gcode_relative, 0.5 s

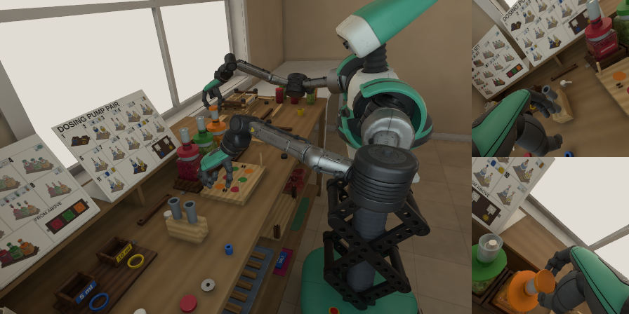R 653 -218 258, 1 -2 -100, 99 -14 2, 36, tips 16 19 124, 24 70 125, 6 68 126, -10 42 56, -22 42 51. L 464 316 206, -1 0 -100, -100 1 1, 38, tips 15 -20 125, 24 -73 125, 7 -73 126, -10 -40 66, -21 -39 60. Base. Camera 197 955 670, 27 -83 -48, -96 -25 -10

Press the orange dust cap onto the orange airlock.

T1 G91 G1 X-0.4 Y0.1 Z-7.9 A0.0 B0.0 C0.0 S20.5
T2 G91 G1 X0.0 Y0.0 Z0.0 A0.0 B0.0 C0.0 S38.3
